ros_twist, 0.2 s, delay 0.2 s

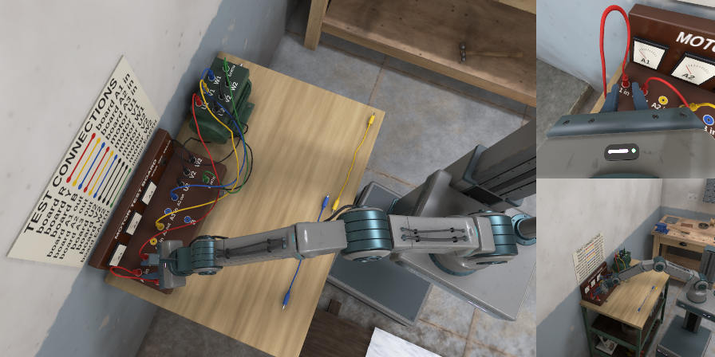R 531 -693 99, 46 -62 -63, -80 -61 1, 23. Base. Camera 440 -411 1171, -25 -12 -96, -49 87 2

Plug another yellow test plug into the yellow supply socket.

twist: {linear: {x: -0.106, y: 0.111, z: 0.119}, angular: {x: 0.20, y: 0.11, z: -0.27}}
gripper: {position: 0.023}
cmd_vel: {linear: {x: 0.000, y: 0.000}, angular: {z: 0.00}}
